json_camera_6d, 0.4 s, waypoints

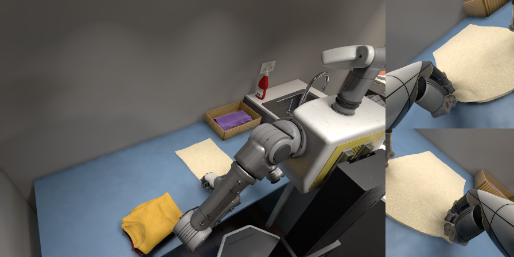R 278 261 1348, -9 72 69, -53 -62 58, 5, tips 19 48 128, 23 66 133, 6 71 133, -11 73 131. L 99 324 1259, -8 71 69, 54 62 -57, 6, tips 18 -47 128, 24 -66 133, 7 -72 133, -12 -73 131. Base. Camera 1081, 5 -75 -66
{"right": {"position": [0.278, 0.261, 1.348], "rotation": [-0.843, 0.317, -0.434, -0.531, -0.618, 0.579], "gripper": 0.005, "thumb": [0.019, 0.048, 0.128], "index": [0.023, 0.066, 0.133], "middle": [0.006, 0.071, 0.133], "ring": [-0.011, 0.073, 0.131]}, "left": {"position": [0.099, 0.324, 1.259], "rotation": [0.840, -0.325, 0.435, 0.537, 0.620, -0.573], "gripper": 0.006, "thumb": [0.018, -0.047, 0.128], "index": [0.024, -0.066, 0.133], "middle": [0.007, -0.072, 0.133], "ring": [-0.012, -0.073, 0.131]}, "base": [0.000, 0.000, 0.000]}

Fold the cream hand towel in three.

{"right": {"position": [0.276, 0.261, 1.350], "rotation": [-0.845, 0.321, -0.429, -0.530, -0.614, 0.585], "gripper": 0.000, "thumb": [0.017, 0.050, 0.128], "index": [0.024, 0.060, 0.132], "middle": [0.006, 0.065, 0.133], "ring": [-0.011, 0.066, 0.131]}, "left": {"position": [0.097, 0.326, 1.263], "rotation": [0.839, -0.325, 0.436, 0.537, 0.620, -0.572], "gripper": 0.000, "thumb": [0.017, -0.051, 0.127], "index": [0.024, -0.060, 0.132], "middle": [0.007, -0.065, 0.133], "ring": [-0.012, -0.066, 0.132]}, "base": [0.000, -0.001, -0.001]}
